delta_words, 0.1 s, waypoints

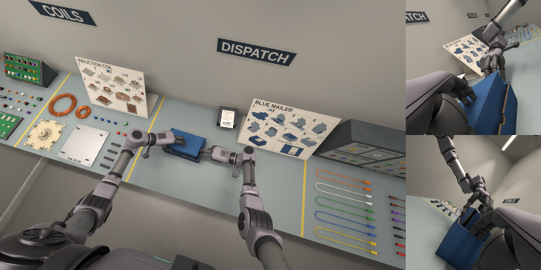R 26 866 207, -59 78 21, -74 -62 24, 73, tips 15 3 125, 24 91 125, 5 91 125, -11 40 66, -27 38 60. L -144 817 249, 34 94 -8, -89 30 -33, 68, tips 17 -5 125, 24 -88 125, 5 -88 125, -11 -41 61, -27 -38 55. Base. Camera 1786, 0 93 36, 100 0 0

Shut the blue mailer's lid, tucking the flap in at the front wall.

R right 3 down 12 near 4 tipnear 2 tipright 2 close 15t500500499i500500500m500472496r500500500l500500500 L right 4 down 1 near 4 tipnear 1 cw 2 tipleft 3 open 11t498507500i501493501m500492501r500501505l500501504 B500500500
